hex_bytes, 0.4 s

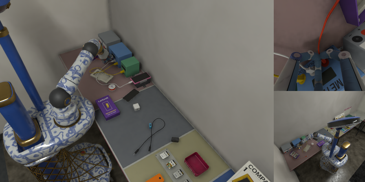R -243 1147 1449, 26 86 43, 42 -51 75, 0, tips 0 -5 133, 10 4 133, -8 0 132. Base. Camera 1180, 0 73 69, 100 0 0

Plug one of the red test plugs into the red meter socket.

7D6817805800800800D708008008008008008008008008008028017FB
